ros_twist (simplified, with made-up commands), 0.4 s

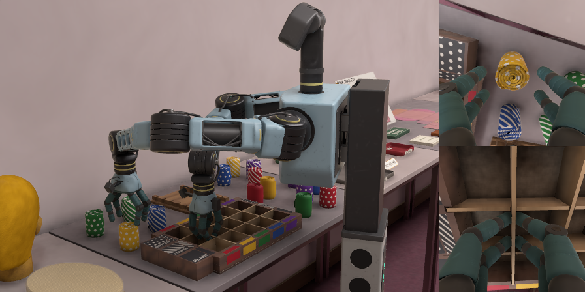R 315 143 865, -1 -5 -100, -35 -94 5, 0, tips 19 -5 131, 19 9 131, -19 9 130, -19 -6 130. L 531 194 917, 0 0 -100, 100 -9 0, 65, tips 19 41 131, 19 -41 131, -19 -41 131, -19 41 131. Base. Camera -239 1597 1536, 32 -91 -25, -94 -33 -2

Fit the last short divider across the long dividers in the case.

right_twist: {linear: {x: -0.001, y: 0.000, z: -0.001}, angular: {x: 0.00, y: 0.02, z: 0.00}}
right_gripper: {position: 0.000}
right_thumb: {thumb_x: 0.000, thumb_y: -0.007, thumb_z: 0.004}
right_index: {index_x: 0.000, index_y: 0.006, index_z: 0.004}
right_middle: {middle_x: 0.000, middle_y: 0.006, middle_z: 0.004}
right_ring: {ring_x: 0.000, ring_y: -0.008, ring_z: 0.005}
left_twist: {linear: {x: 0.001, y: -0.002, z: -0.013}, angular: {x: 0.00, y: 0.00, z: 0.00}}
left_gripper: {position: 0.064}
left_thumb: {thumb_x: 0.000, thumb_y: -0.005, thumb_z: 0.000}
left_index: {index_x: 0.000, index_y: 0.006, index_z: -0.001}
left_middle: {middle_x: 0.000, middle_y: 0.006, middle_z: -0.001}
left_ring: {ring_x: 0.000, ring_y: -0.006, ring_z: -0.001}
cmd_vel: {linear: {x: 0.000, y: 0.000}, angular: {z: 0.000}}
